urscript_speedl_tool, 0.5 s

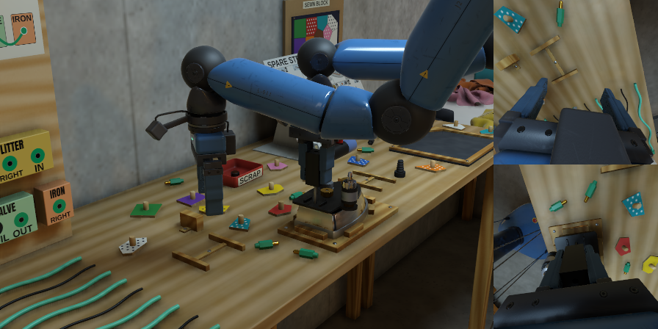R 126 400 1092, 0 100 -1, -78 1 63, 34. L -72 394 973, 0 100 0, 19 0 -98, 94. Base. Camera 536, -1 33 95, 100 2 0

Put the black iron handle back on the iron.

speedl(in_tool([0.000, -0.001, 0.025, 0.00, 0.00, 0.00]), a=5) # right
rq_move(189) # right
speedl(in_tool([0.000, 0.000, 0.000, 0.00, 0.00, 0.00]), a=5) # left
rq_move(1) # left
set_base([0.000, 0.000, 0.000])
